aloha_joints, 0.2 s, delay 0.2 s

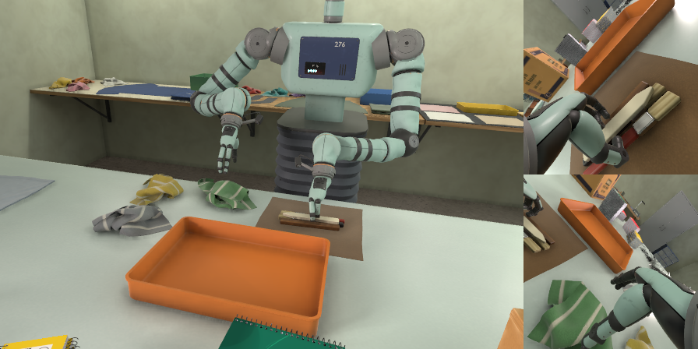R joints 6 47 -25 133 46 -95 77, 373 -241 117, 0 -1 -100, 100 0 0, 81, tips 13 -10 103, 18 89 104, 3 90 105. L joints 25 11 -47 93 19 -92 85, 437 25 16, 0 -1 -100, -100 -3 0, 21, tips 13 -16 90, 14 -63 92, 5 -36 62. Torso joints 297. Base. Camera 1283 77 470, -90 -22 -37, -25 97 3
[0.437, 0.187, -0.821, 1.619, 0.331, -1.603, 1.491, 0.26, 0.013, -0.016, 0.090, 0.014, -0.063, 0.092, 0.005, -0.036, 0.062, 0.111, 0.825, -0.440, 2.314, 0.795, -1.665, 1.335, 1.00, 0.013, -0.010, 0.103, 0.018, 0.089, 0.104, 0.003, 0.090, 0.105, 0.297, 0.000, 0.000, 0.000]

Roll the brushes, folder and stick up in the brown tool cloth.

[0.439, 0.183, -0.815, 1.626, 0.337, -1.616, 1.489, 0.32, 0.012, -0.011, 0.090, 0.013, -0.068, 0.092, 0.005, -0.036, 0.062, 0.111, 0.825, -0.440, 2.313, 0.795, -1.665, 1.335, 1.00, 0.013, -0.010, 0.103, 0.018, 0.089, 0.104, 0.003, 0.090, 0.105, 0.297, 0.000, 0.000, 0.001]
